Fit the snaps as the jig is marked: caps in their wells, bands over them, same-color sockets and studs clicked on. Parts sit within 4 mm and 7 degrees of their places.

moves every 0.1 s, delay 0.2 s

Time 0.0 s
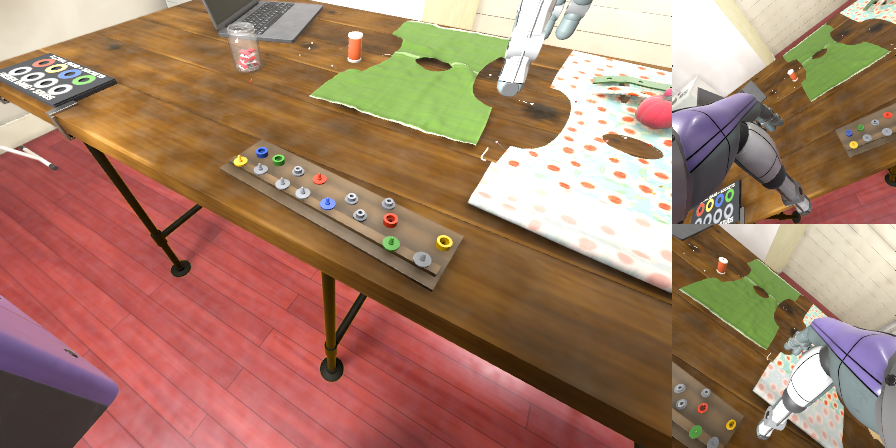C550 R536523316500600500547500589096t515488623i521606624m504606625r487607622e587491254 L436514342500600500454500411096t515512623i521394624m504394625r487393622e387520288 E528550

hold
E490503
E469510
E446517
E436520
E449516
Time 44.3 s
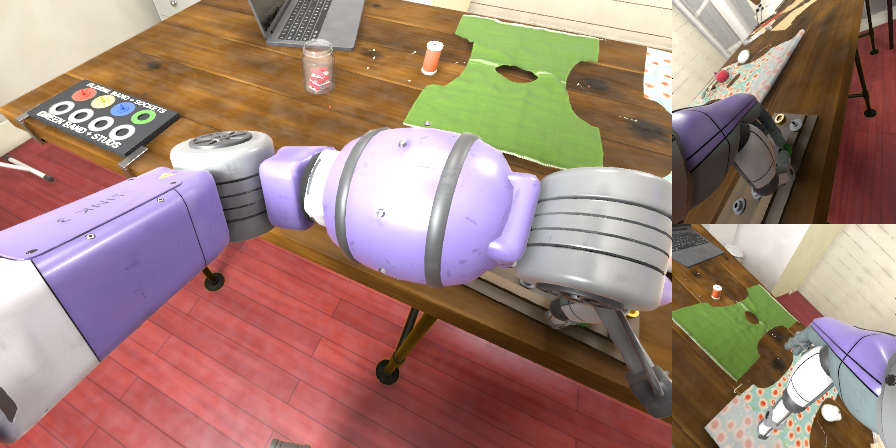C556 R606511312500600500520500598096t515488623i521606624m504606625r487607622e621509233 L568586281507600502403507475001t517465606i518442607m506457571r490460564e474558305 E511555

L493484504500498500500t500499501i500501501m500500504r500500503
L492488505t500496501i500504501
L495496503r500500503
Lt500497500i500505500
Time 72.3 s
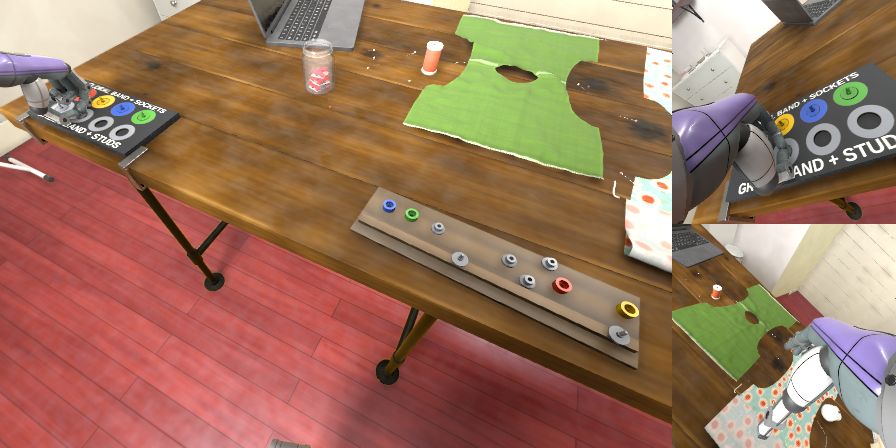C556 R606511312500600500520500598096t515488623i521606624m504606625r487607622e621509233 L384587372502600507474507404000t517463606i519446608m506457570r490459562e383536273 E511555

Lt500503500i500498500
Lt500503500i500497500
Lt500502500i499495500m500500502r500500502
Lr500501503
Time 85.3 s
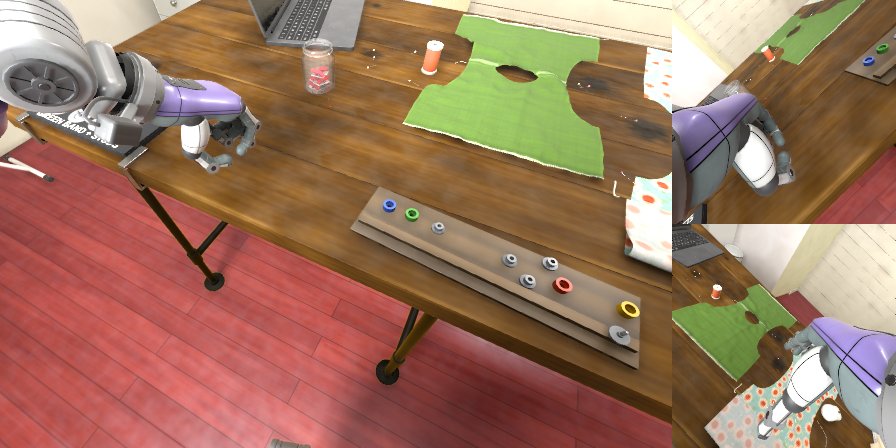C556 R606511312500600500520500598096t515488623i521606624m504606625r487607622e621509233 L467576331504600506434507425002t517466607i518440608m507457574r490460566e383535274 E511555

L547500477500508500500
L546500477500508499500e533513531
L548500476500508499500e537511532
L548500476500508500500
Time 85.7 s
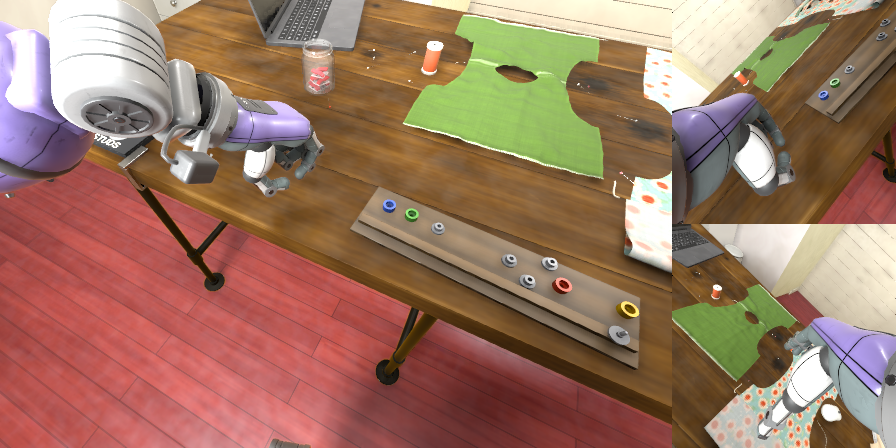C556 R606511312500600500520500598096t515488623i521606624m504606625r487607622e621509233 L488576321505600505425507434002t517466607i518440608m507457574r490460566e394543288 E511555

L547500477500508500500
L547500476499508500500
L546500476500508500500
L547500476500508500500
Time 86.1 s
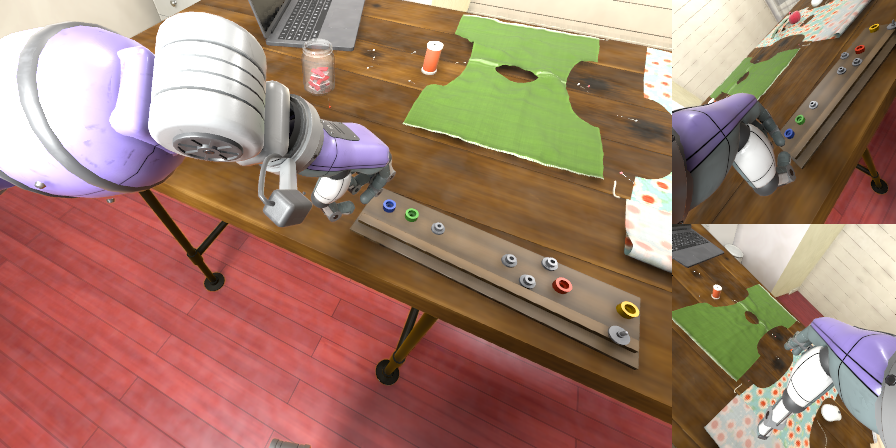C556 R606511312500600500520500598096t515488623i521606624m504606625r487607622e621509233 L509576310506600504417507444002t517466607i518440608m507457574r490460566e413548301 E511555

L547500477500508499500e551502514
L548500476500508499500
L546500477500508500500
L546500477500508500500
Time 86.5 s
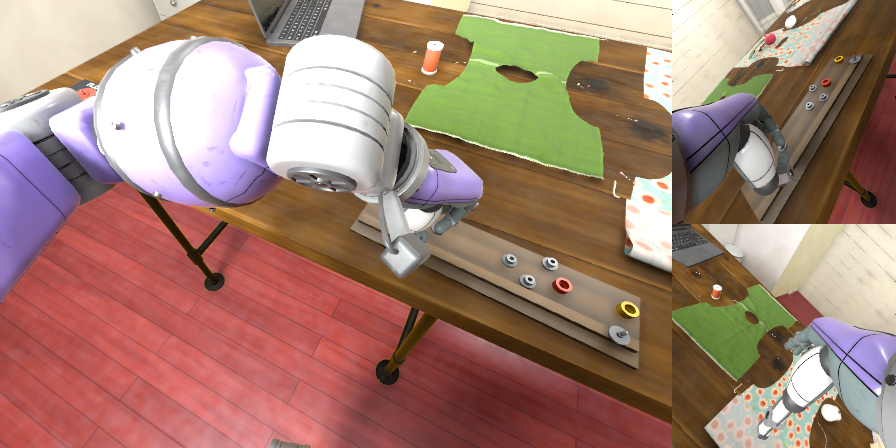C556 R606511312500600500520500598096t515488623i521606624m504606625r487607622e621509233 L530576300506600503411507454002t517466607i518440608m507457574r490460566e436550309 E511555

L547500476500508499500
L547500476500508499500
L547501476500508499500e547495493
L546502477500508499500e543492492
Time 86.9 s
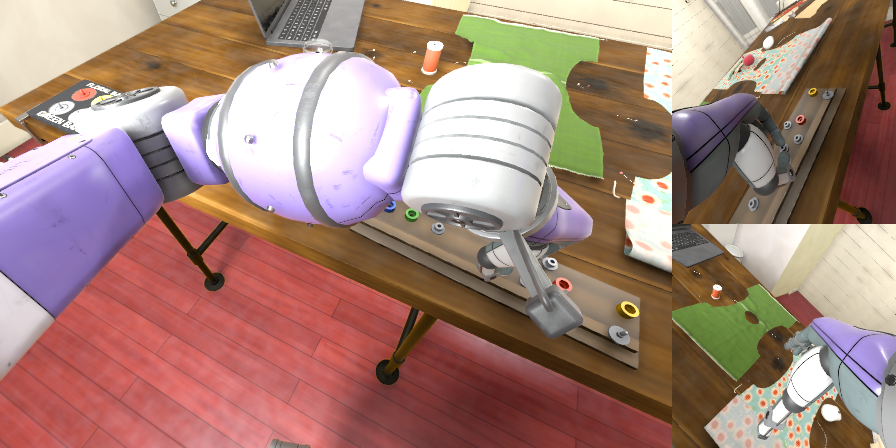C556 R606511312500600500520500598096t515488623i521606624m504606625r487607622e621509233 L550576290506600502406507465002t517466607i518440608m507457574r490460566e458551311 E511555

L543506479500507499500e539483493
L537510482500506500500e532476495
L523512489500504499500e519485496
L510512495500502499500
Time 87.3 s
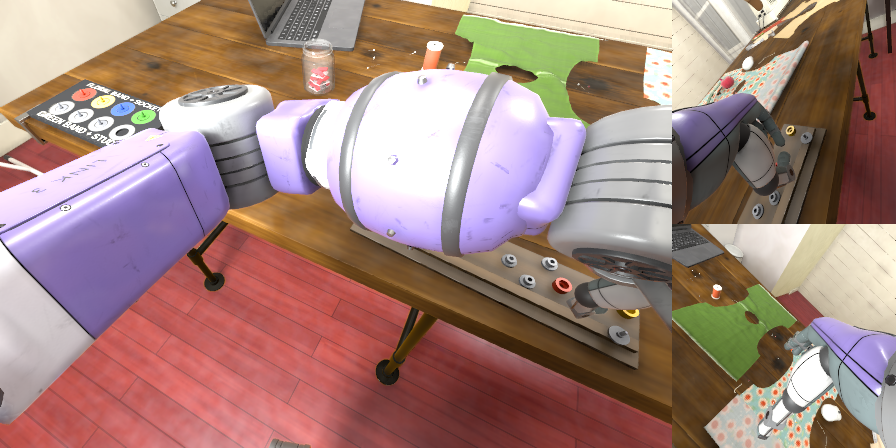C556 R606511312500600500520500598096t515488623i521606624m504606625r487607622e621509233 L568577281507600502403507475002t517466607i518440608m507457574r490460566e478547308 E511555

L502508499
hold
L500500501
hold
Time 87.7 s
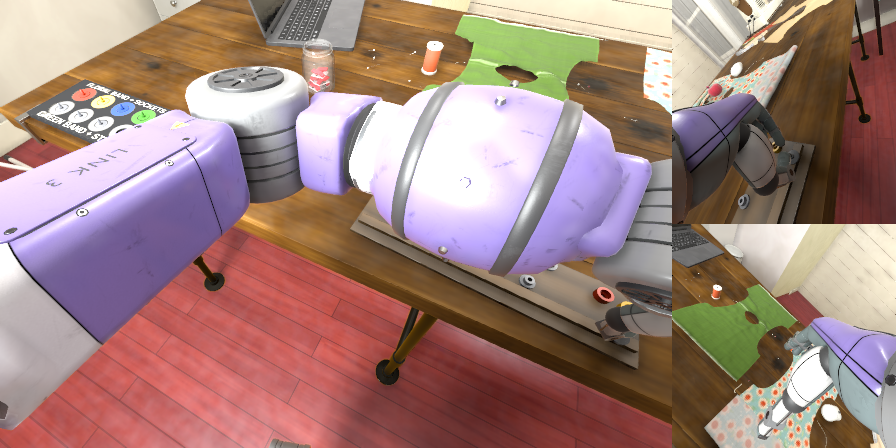C556 R606511312500600500520500598096t515488623i521606624m504606625r487607622e621509233 L577582276507600502402507481002t517466607i518440608m507457574r490460566e483544306 E511555

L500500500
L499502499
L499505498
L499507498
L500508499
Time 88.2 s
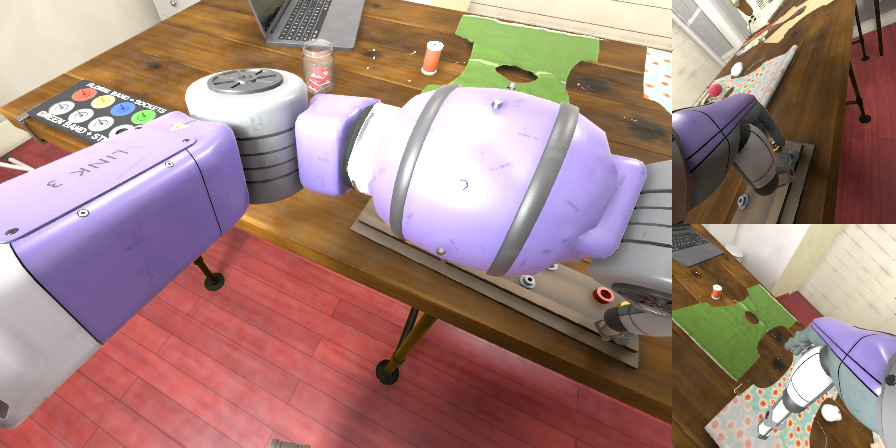C556 R606511312500600500520500598096t515488623i521606624m504606625r487607622e621509233 L577583276507600502402507480002t517466607i518440608m507457574r490460566e483544306 E511555

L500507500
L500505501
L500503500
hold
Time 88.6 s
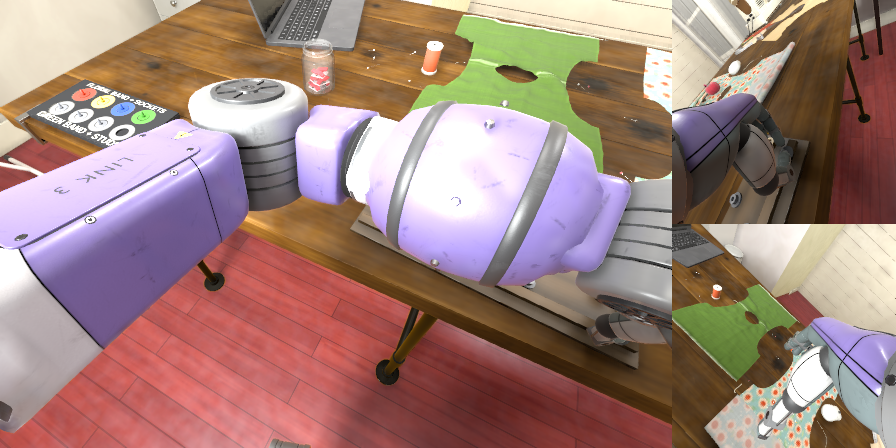C556 R606511312500600500520500598096t515488623i521606624m504606625r487607622e621509233 L577585276507600502402507480002t517466607i518440608m507457574r490460566e483546306 E511555

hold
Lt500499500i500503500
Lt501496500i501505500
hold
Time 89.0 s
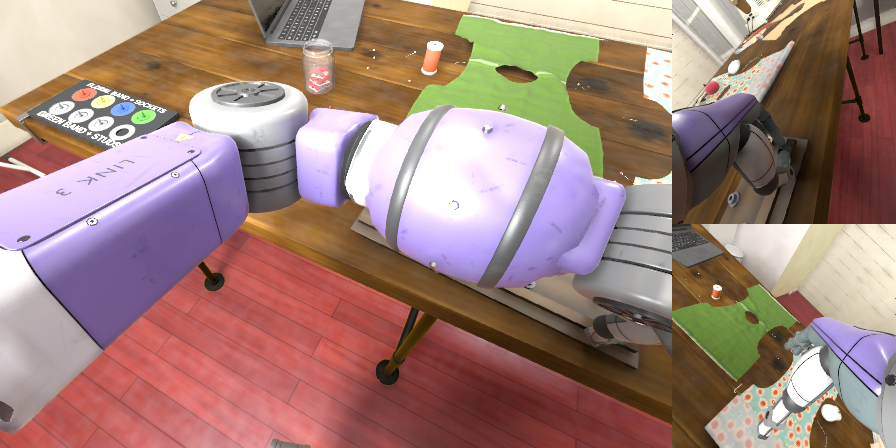C556 R606511312500600500520500598096t515488623i521606624m504606625r487607622e621509233 L577586276507600502402507480002t517465606i518440608m507457574r490460566e483547306 E511555

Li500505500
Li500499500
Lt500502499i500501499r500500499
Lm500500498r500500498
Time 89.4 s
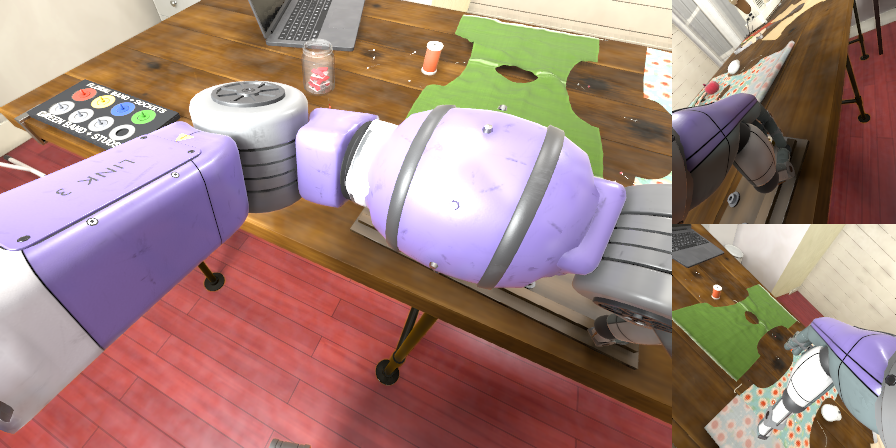C556 R606511312500600500520500598096t515488623i521606624m504606625r487607622e621509233 L577586276507600502402507480000t518462606i519444608m507457574r490460566e483547306 E511555

L500499501t500501500i500503500m500500497r500500497
L500496501i500502500
L499491500m500500498r500499498
L497486501t500498500i500501499e498489504
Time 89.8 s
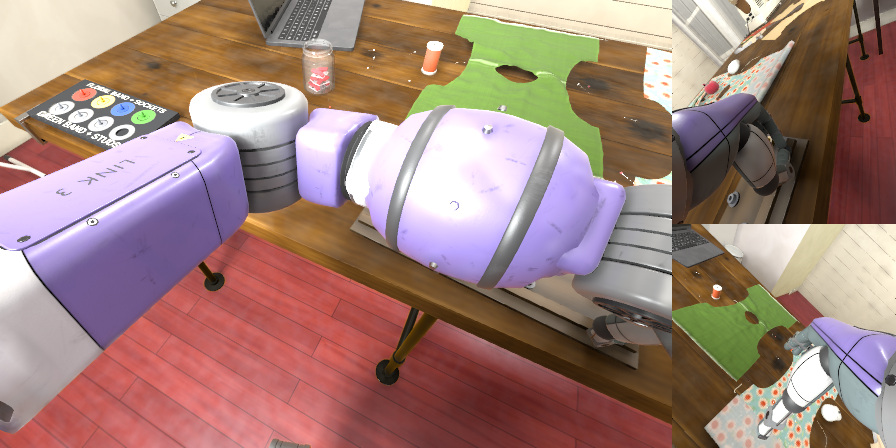C556 R606511312500600500520500598096t515488623i521606624m504606625r487607622e621509233 L577586276507600502402507480000t518463605i519445607m507457573r490460565e483547306 E511555

L486481507500498500500e488477510
L473479514500495500500e476476514
L461485520500493500500i500502499e463485515
L455492523499492500500e455494513
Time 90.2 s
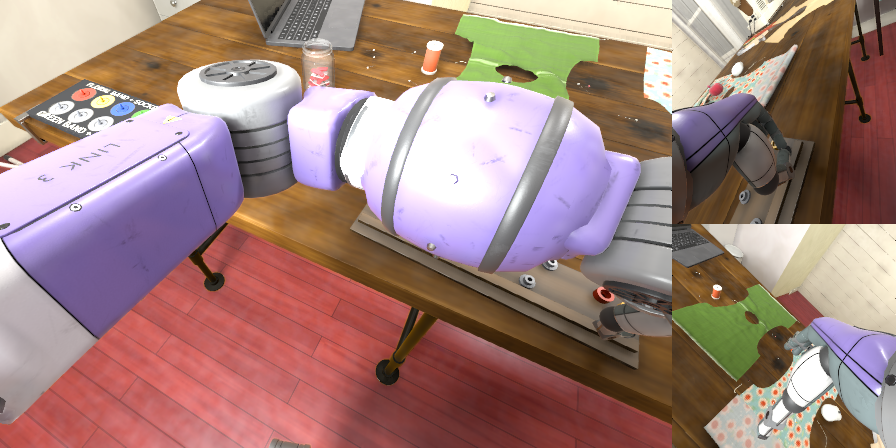C556 R606511312500600500520500598096t515488623i521606624m504606625r487607622e621509233 L575582276507600502402507480000t518463606i519446608m507457570r490459562e480541308 E511555

L453497524499492500500e451498510
L452499524500492501500e450506506
L452500525500492501500
L453501524500492501500
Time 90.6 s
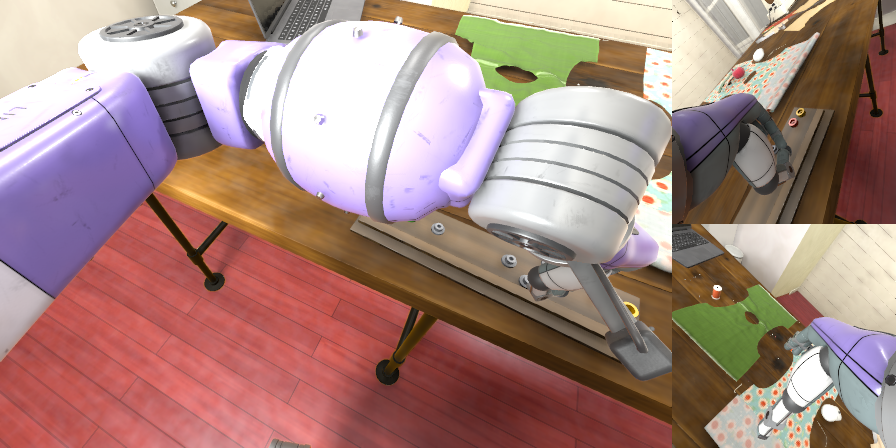C556 R606511312500600500520500598096t515488623i521606624m504606625r487607622e621509233 L556576286507600502405508468000t518463606i519446608m507457570r490459562e462537313 E511555

L453501524500492501500
L452500524500492500500
L452500524500492500500e447495486
L452500524500492501500e447493483
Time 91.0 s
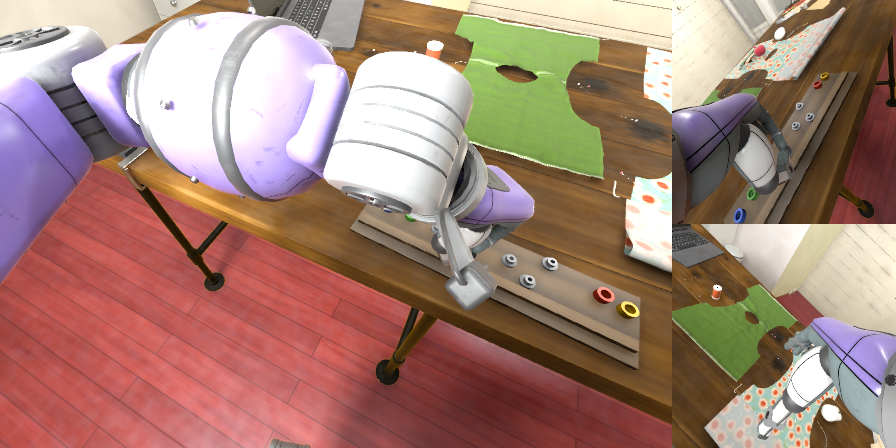C556 R606511312500600500520500598096t515488623i521606624m504606625r487607622e621509233 L537576296507600503409507458000t518463606i519446608m507457570r490459562e439540313 E511555

L454500523500492501500e450495479
L454501524500492500500e452495474
L452500525500492500500e453494470
L452500524500492501500e457492469
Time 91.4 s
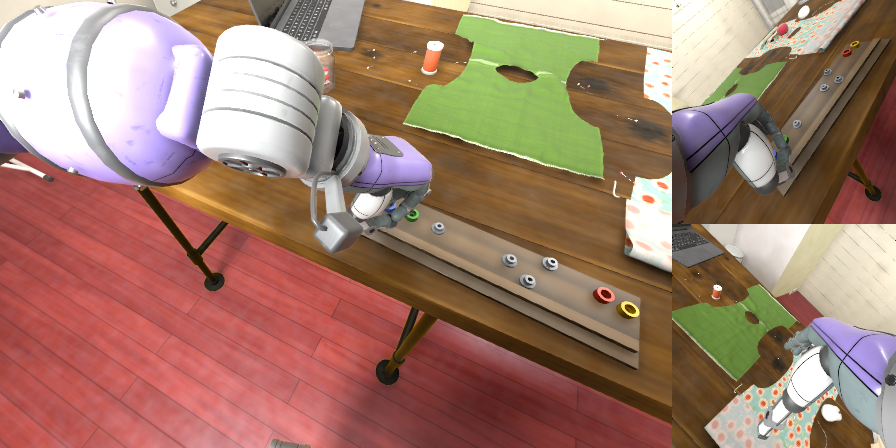C556 R606511312500600500520500598096t515488623i521606624m504606625r487607622e621509233 L514576307506600504416507446000t518463606i519446608m507457570r490459562e416538305 E511555

L453500523500492501500e462491468
L453500524500492500500e464491465
L454500524500492500500
L451501525500491501500
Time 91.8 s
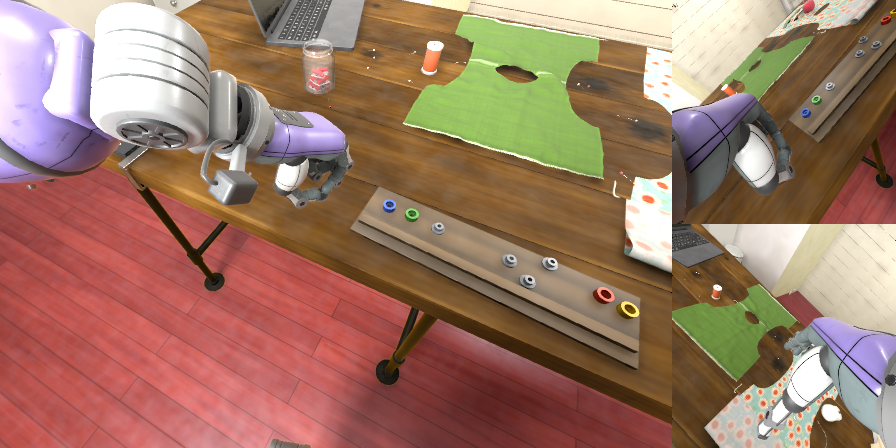C556 R606511312500600500520500598096t515488623i521606624m504606625r487607622e621509233 L493576318506600505423507437000t518463606i519446608m507457570r490459562e396535291 E511555

L452501524500491501500
L453500524500492500500
L452500525500492500500
L453500524500492500500
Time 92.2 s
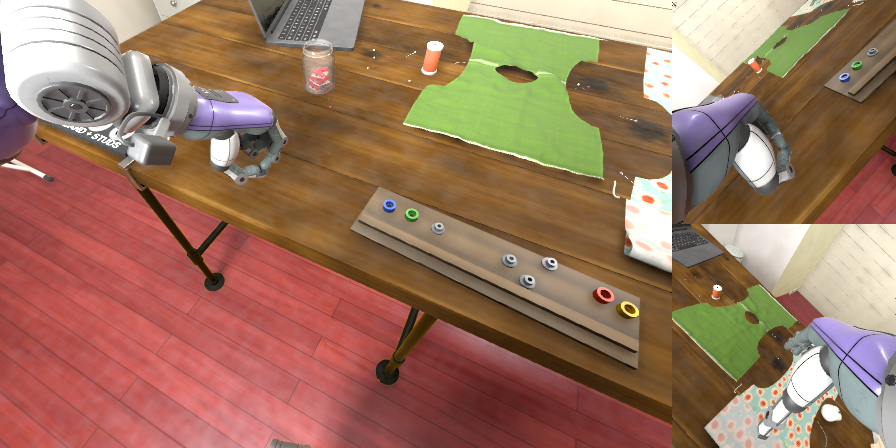C556 R606511312500600500520500598096t515488623i521606624m504606625r487607622e621509233 L472576328505600505432507427000t518463606i519446608m507457570r490459562e385532277 E511555

L452500524500492500500
L452500524500492501500
L453500524500492501500
L453500524500492500500
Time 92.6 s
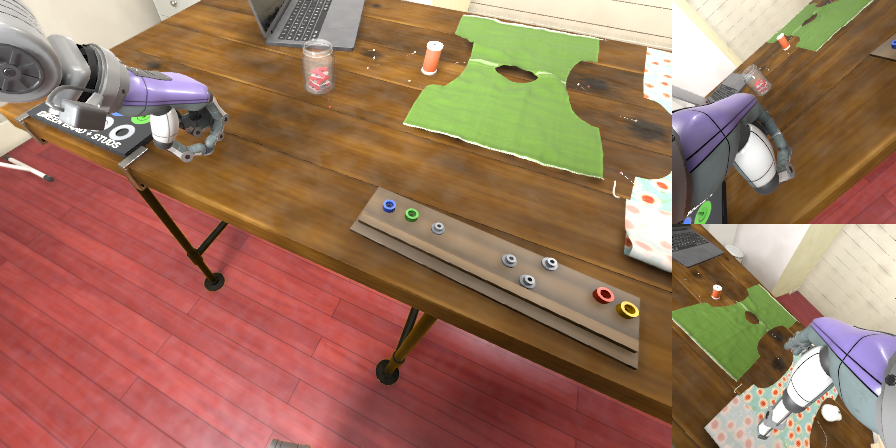C556 R606511312500600500520500598096t515488623i521606624m504606625r487607622e621509233 L454576338505600506440507421000t518463606i519446608m507457570r490459562e379529266 E511555

L452500524500491500500
L453501524501491500500
L453503524501492501500
L455507523500492501500
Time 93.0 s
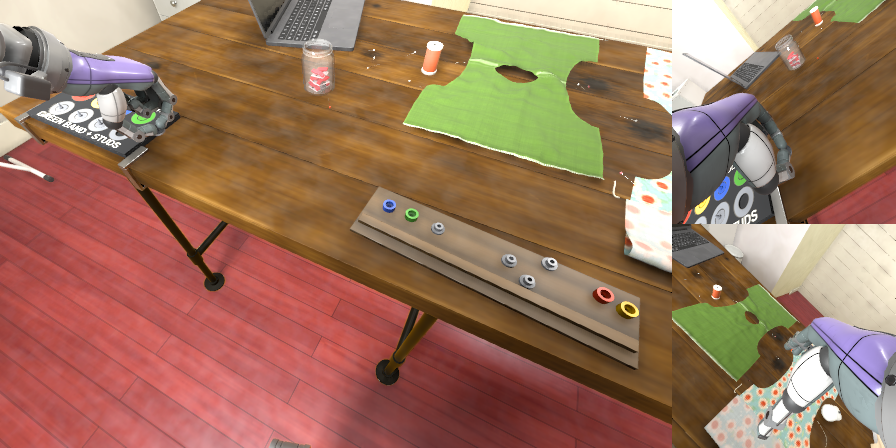C556 R606511312500600500520500598096t515488623i521606624m504606625r487607622e621509233 L433576348504600506450507414000t518463606i519446608m507457570r490459562e378528262 E511555

L462514519500493500500
L472519514500495500500
L485519507
L496514502
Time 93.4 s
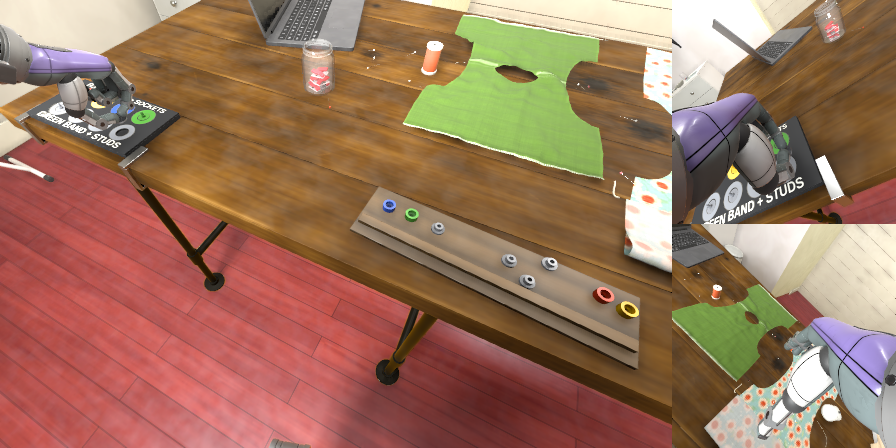C556 R606511312500600500520500598096t515488623i521606624m504606625r487607622e621509233 L411580359503600506462507408000t518463606i519446608m507457570r490459562e378529263 E511555

L500507500
hold
hold
L501502500
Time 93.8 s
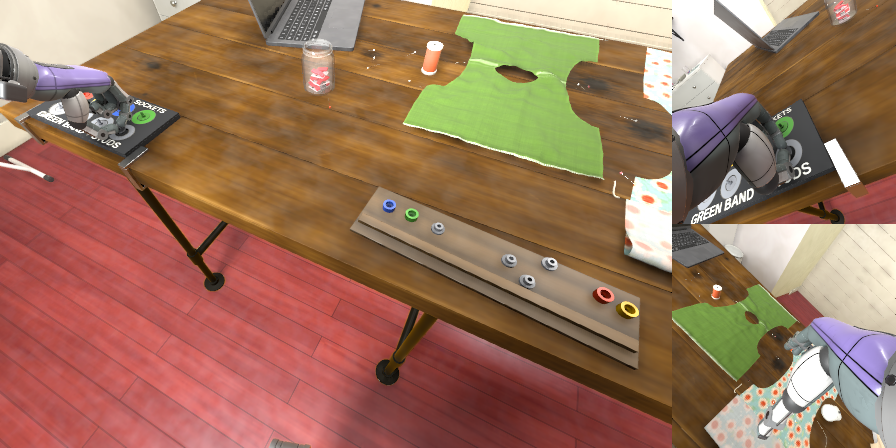C556 R606511312500600500520500598096t515488623i521606624m504606625r487607622e621509233 L407586361503600506463507407000t518463606i519446608m507457570r490459562e379530264 E511555

L501504500
L501504500
L501503500t500499499i500501500
hold
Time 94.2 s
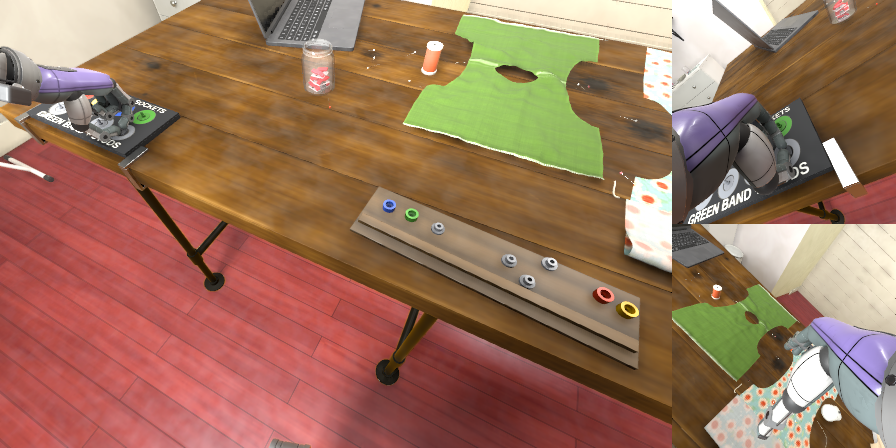C556 R606511312500600500520500598096t515488623i521606624m504606625r487607622e621509233 L408587361503600506463507407000t518463606i519446608m507457570r490459562e379530265 E511555

L500501500t500501500i500499500
Lt500502500i500498500
Lt500503500i500497500
Lt500503501i499497500
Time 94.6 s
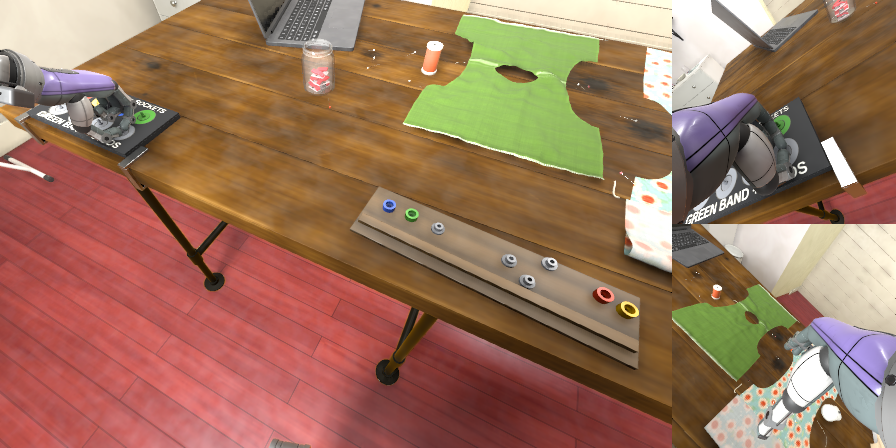C556 R606511312500600500520500598096t515488623i521606624m504606625r487607622e621509233 L408587361503600506463507407000t518463606i519445608m507457570r490459562e379531265 E511555

Lt500503501i499497500
hold
L500500500t500503500i500499500
L500497500
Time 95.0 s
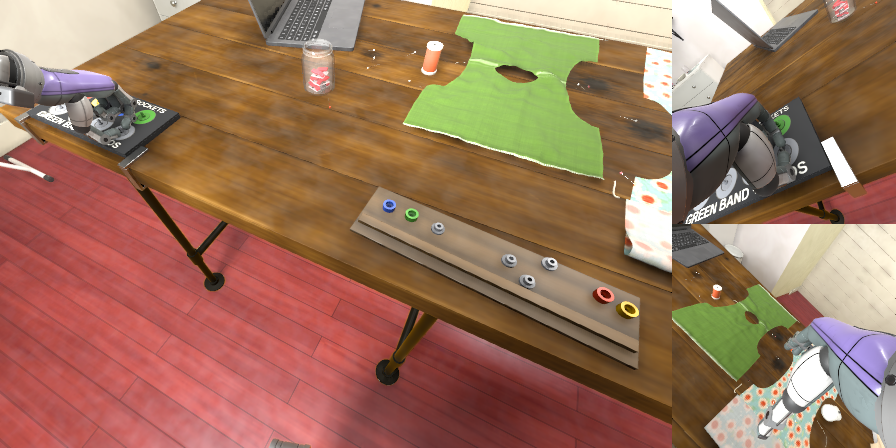C556 R606511312500600500520500598096t515488623i521606624m504606625r487607622e621509233 L408587361503600506463507407002t518466606i518442608m507457570r490459562e379531265 E511555

L500493500
L500488500t500499500i500499500m500500501r500500501
L500486500t500498500m500500502r500501503
L500487500
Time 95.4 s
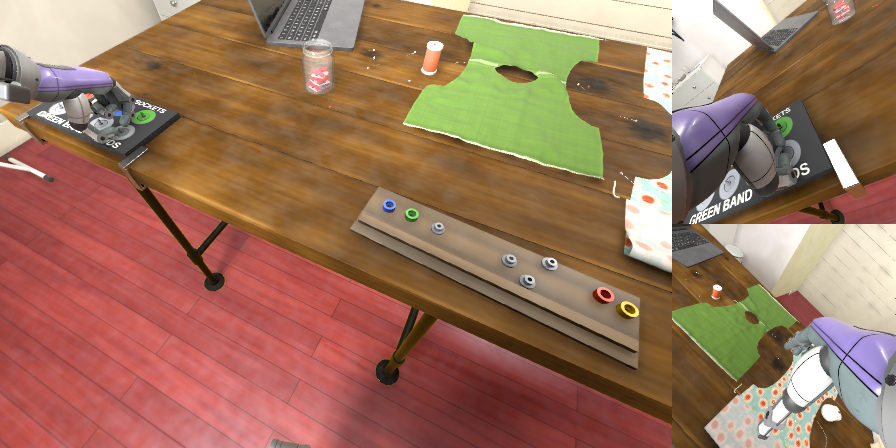C556 R606511312500600500520500598096t515488623i521606624m504606625r487607622e621509233 L408586361503600506463507407004t517468606i518441608m507457570r490459562e379530265 E511555

L500490500m499500503
Lr500500501
hold
Lr500500501
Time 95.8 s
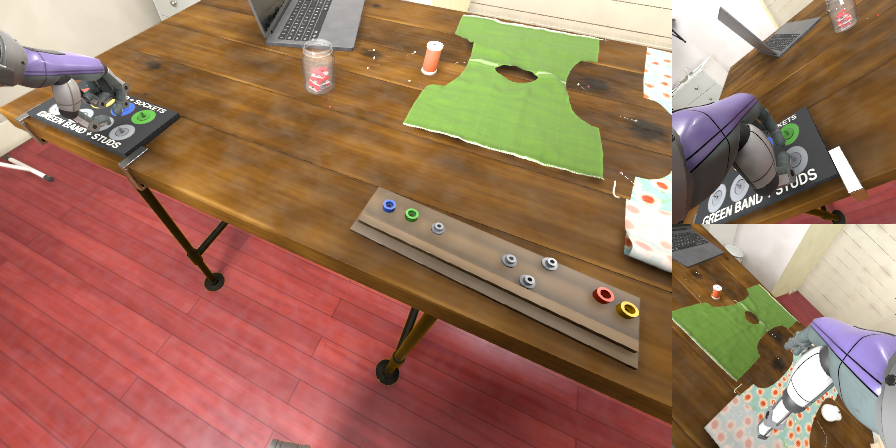C556 R606511312500600500520500598096t515488623i521606624m504606625r487607622e621509233 L408581361503600506463507407003t517466606i518440608m507457572r490460565e378530264 E511555

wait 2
Ri499500500m500493500r500499500
Ri497500500m500467494r500480501
Ri495500500m501445473r501448487
Ri495500500m502450457r502438457
Rm502473461r502459447
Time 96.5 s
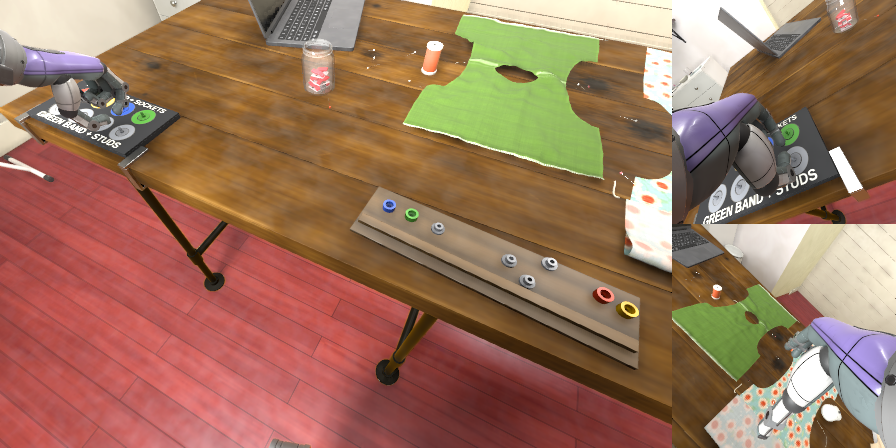C556 R606511312500600500520500598096t515488623i521606624m504601625r487605622e621509233 L408580361503600506463507407003t517466606i518440608m506457574r490460566e378530264 E511555

hold
Rm500497492r501498487
Rm500500495r501500495
Rm500500496
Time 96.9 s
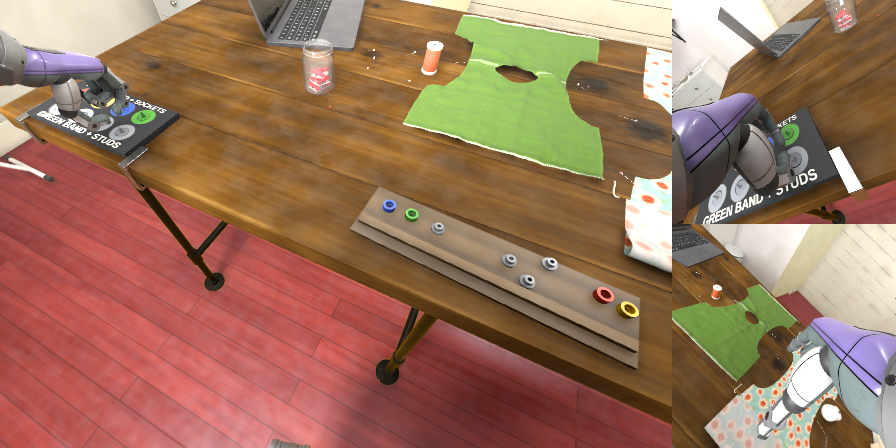C556 R606511312500600500520500598072t515488623i515605624m506544580r490540571e621509233 L408580361503600506463507407003t517466606i518440608m506457574r490460566e378530264 E511555

hold
R499501501t500504501i500491502 L500498500t500504501i499496500
R495504505t500509502i500485502 L501493500t500509502i499490500
R489509511t500511501i500484497 L507489501t499512500i498487499
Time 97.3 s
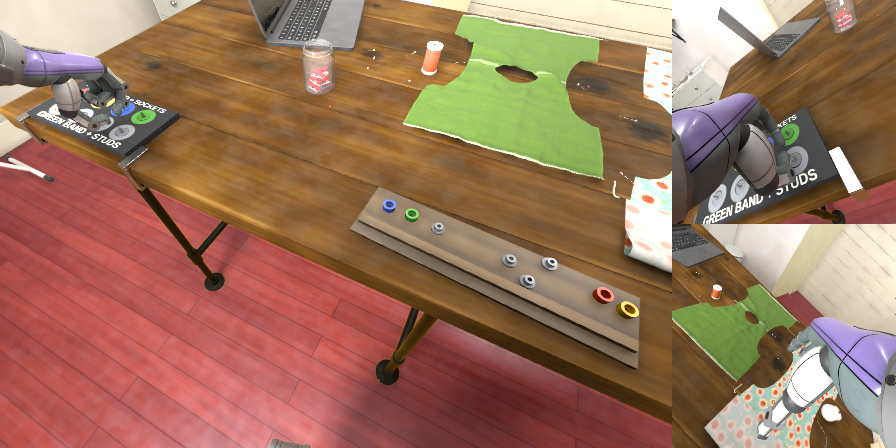C556 R606511312500600500520500598072t515488623i515605624m506544575r490540567e621509233 L408580361503600506463507407003t517466606i518440608m506457574r490460566e378530264 E511555

R482515520t500512500i500489492 L522491504500499500500t499510500
R476521527t500510496i500490485 L536495506500498500500t499505499i499496500
R472524531501500500500t500510490i501490486 L546498508500498500500
R469526533t500512483i501490491 L550499509500498500500
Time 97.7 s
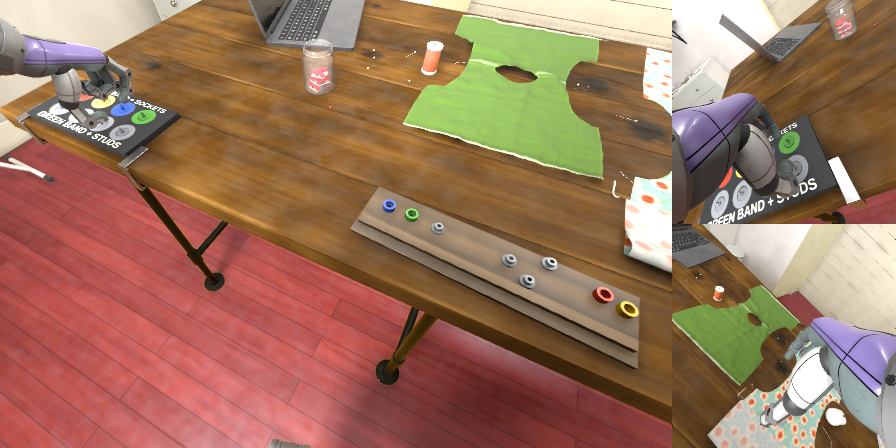C556 R602514316500600500520500598053t515498625i515588623m506543574r491540566e620509236 L410577361503600506464507407019t517476607i517429608m506457574r490460566e379530266 E511555

R468526534t501510486i501497497 L551499509500498500500
R468527535501499500500t500508491i500497499 L551500508499498500500e517505528
R469527534t500503497e486500529 L551501508499498500500
R469526533t500502499i500499499 L552500509500498500500
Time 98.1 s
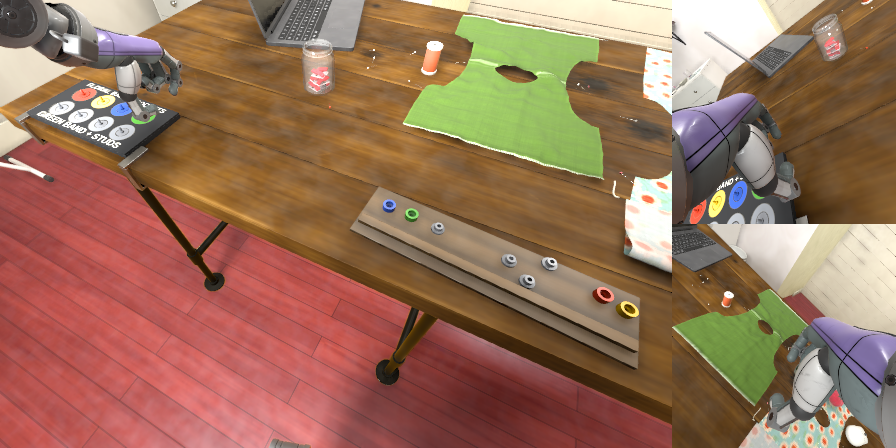C556 R588526331500600500520500598029t516515609i516575608m506543574r491540566e616510247 L433576365502600506467507406023t516479606i516427608m506457574r490460566e384533276 E511555

R471524531t500503499i500497499m500500499r500500499 L552500508500498500500
R476521526501500500500t500502500i500500501m501500500 L549500508500498500500
R483515518t500502500i500497500m500500499 L545500507500498500500
R489509511t501500500i500501500m500500501 L539500506
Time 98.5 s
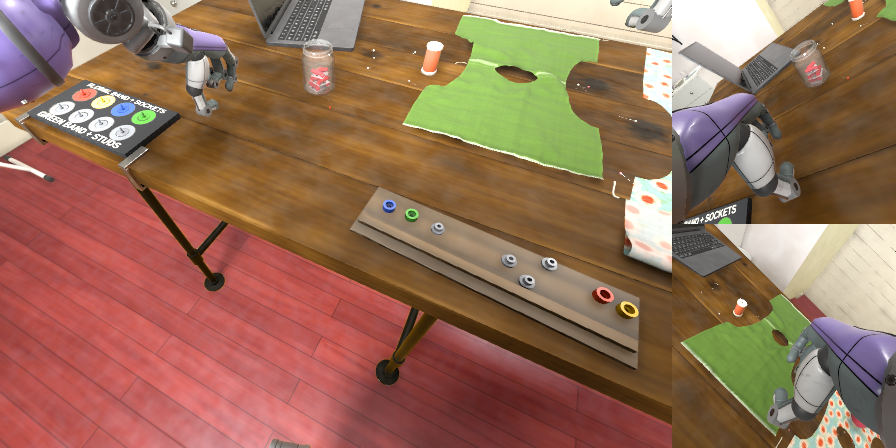C556 R575537346500600501519499598024t516519606i517573607m506543574r491540566e610511260 L455577369502600505470506405023t516479606i516427608m506457574r490460566e394536289 E511555

R495504505i500501500r500500501 L528500505500499500500
L517500503
L507500501
hold
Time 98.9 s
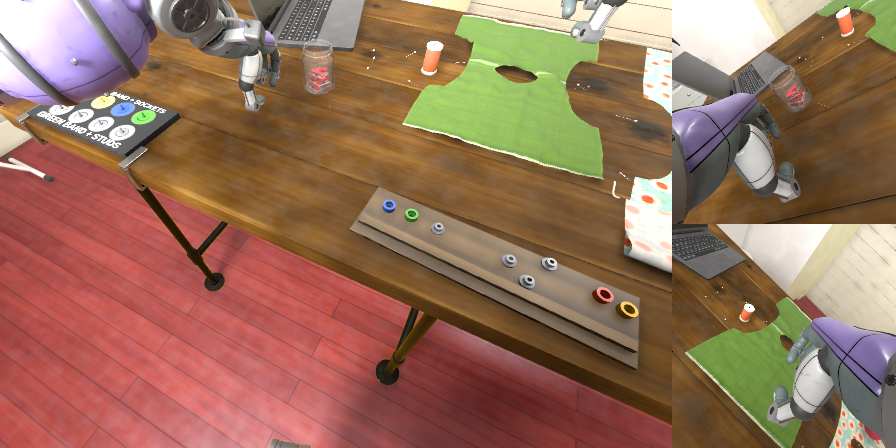C556 R569542351500600502519499598023t517521606i517573607m506543574r491540566e606512266 L472576371502600505472505404023t516479606i516427608m506457574r490460566e405538299 E511555

hold
hold
L500500500 B500497499
B500492498
B500487497
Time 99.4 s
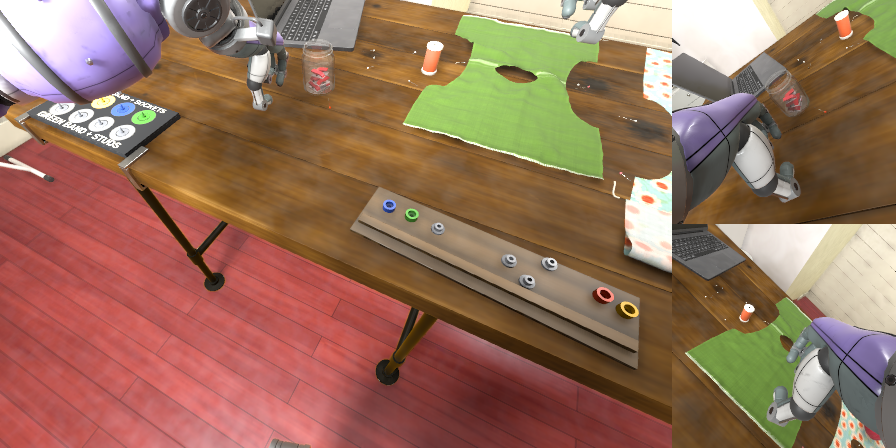C556 R569542351500600502519498598023t517520606i517573608m506543575r491540566e606512266 L474576372502600505472506404023t516479606i516427608m506457574r490460566e407538300 E511555

B500483495
B500479494
B500475493
B500471492
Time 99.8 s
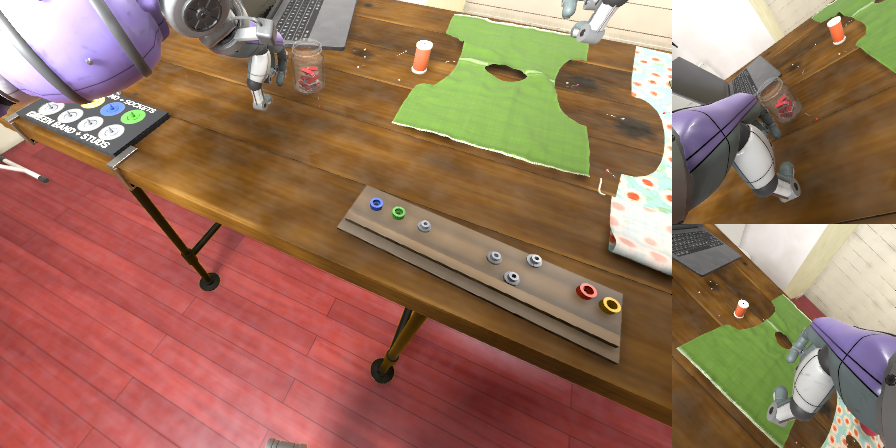C556 R569542351500600502519498598023t517520606i517573608m506543575r491540566e606512266 L474576372502600505472506404023t516479606i516427608m506457574r490460566e407538300 E511555

R501500500 B500468491
B500467490
B500465489
B500463489
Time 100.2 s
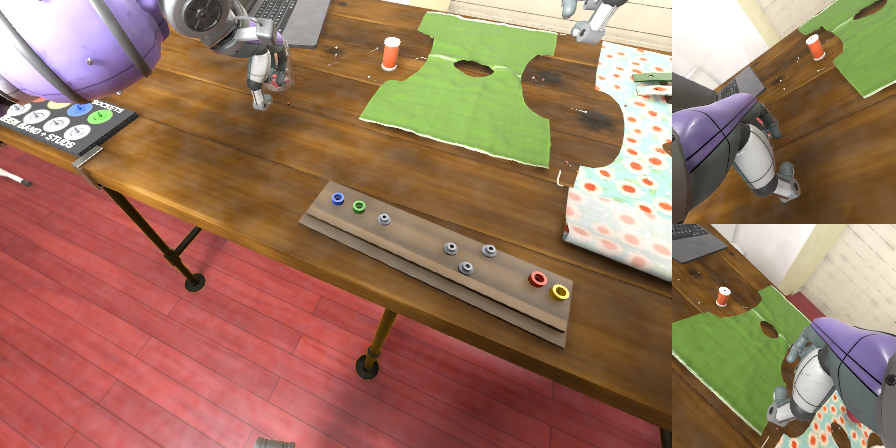C556 R569542351500600502519498598023t517520606i517573608m506543575r491540566e608512265 L474576372502600505472506404023t516479606i516427608m506457574r490460566e409538300 E511555

B500463490
B500462490
B499464490
B499465490
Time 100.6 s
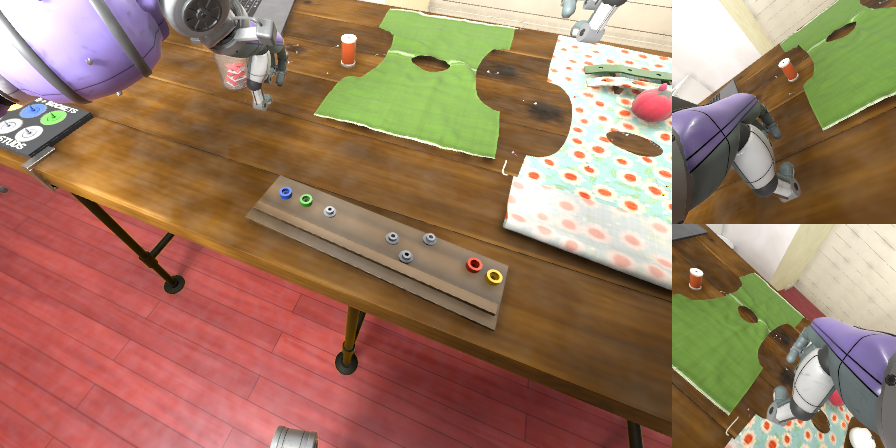C556 R569542351500600502519498598023t517520606i517573608m506543575r491540566e606512266 L474576372502600505472506404023t516479606i516427608m506457574r490460566e407538300 E511555

B500466490
B500469491
B500472492
B500475493
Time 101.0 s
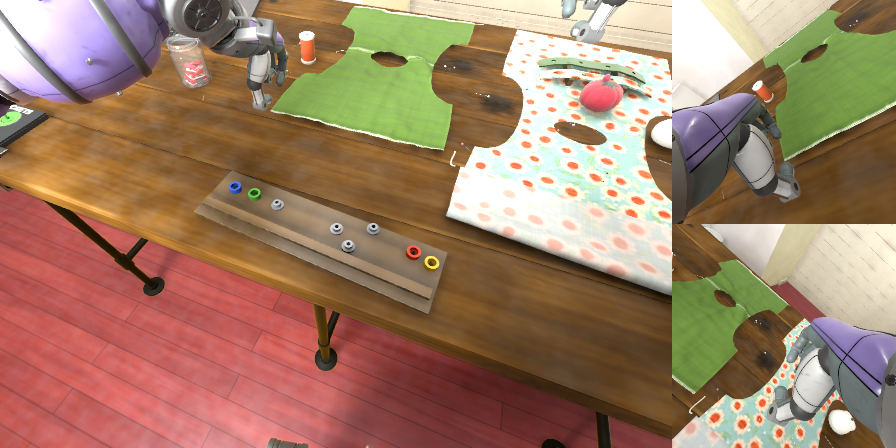C555 R569542351500600502519498598023t517520606i517573608m506543575r491540566e606512266 L474576372502600505472506404023t516479606i516427608m506457574r490460566e407538300 E511555

B500479494
B500483495
B500488496
B500492498
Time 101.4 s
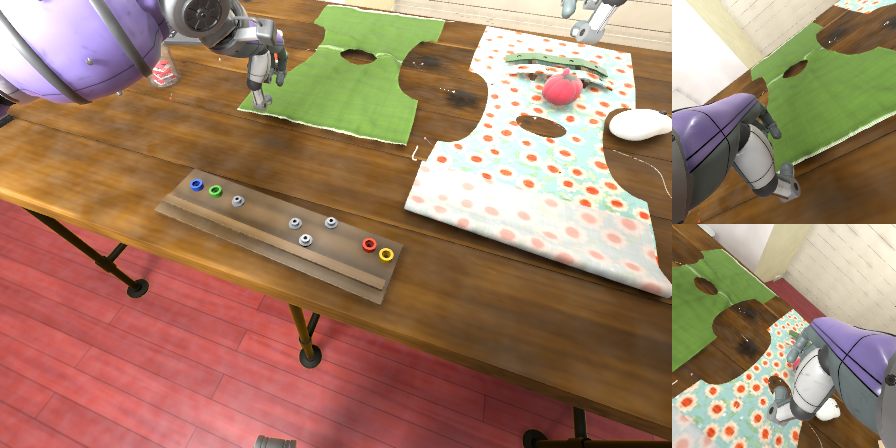C556 R569542351500600502519498598023t517520606i517573608m506543575r491540566e606512266 L474576372502600505472506404023t516479606i516427608m506457574r490460566e406538300 E511555

hold
B503497499
B509492496
B515485494
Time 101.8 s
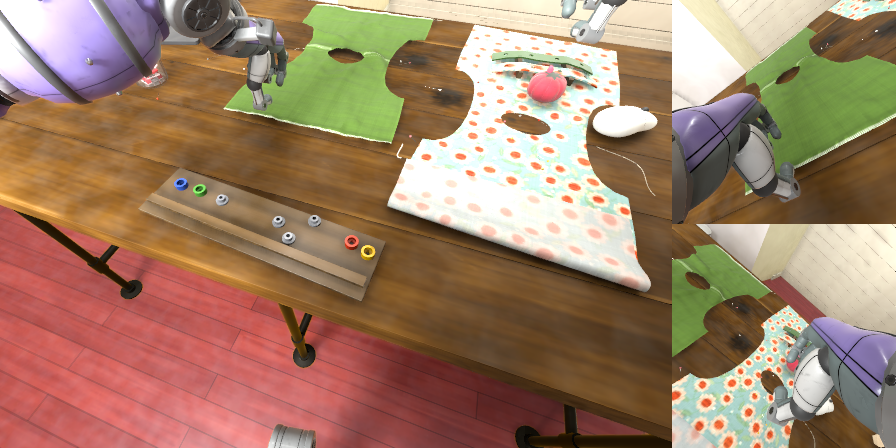C556 R569542351500600502519498598023t517520606i517573608m506543575r491540566e606512266 L474576372502600505472506404023t516479606i516427608m506457574r490460566e406538300 E511555

B521479491
B526474489
B530470488
B532467487
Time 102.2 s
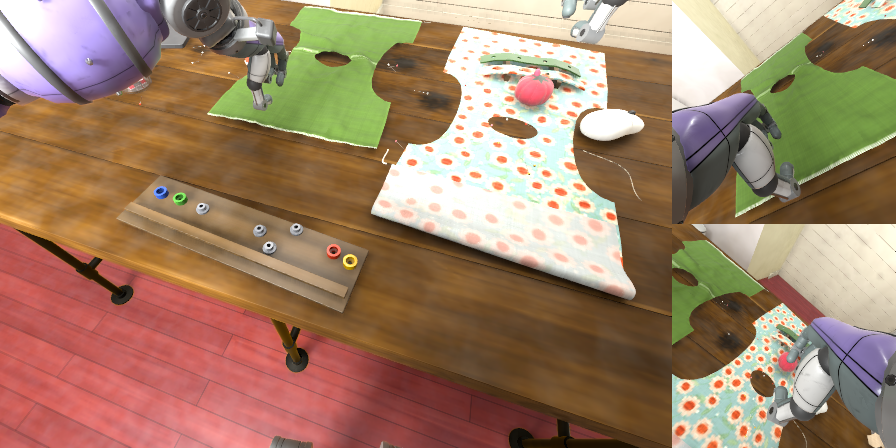C556 R569542351500600502519498598023t517520606i517573608m506543575r491540566e606512266 L474576372502600505472506404023t516479606i516427608m506457574r490460566e407538300 E511555

B534465486
B535464485
B535465485
B534466486
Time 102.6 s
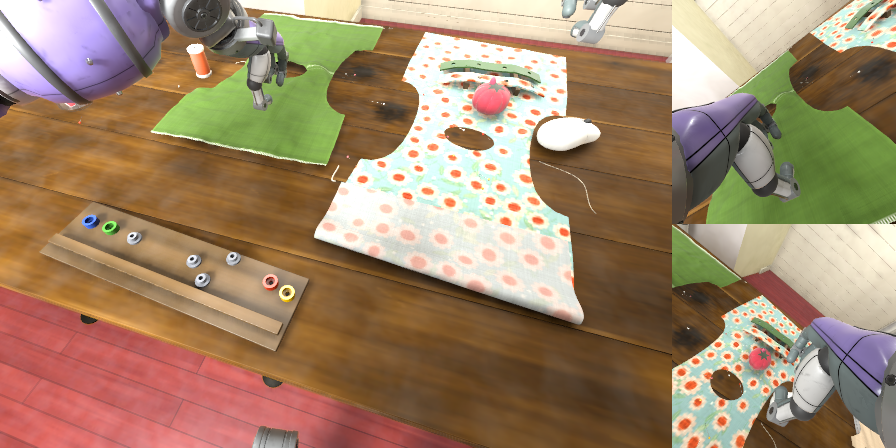C556 R569542351500600502519498598023t517520606i517573608m506543575r491540566e606512266 L474576372502600505472506404023t516479606i516427608m506457574r490460566e407538300 E511555

B531469487
B528472488
B523476490
B518481493
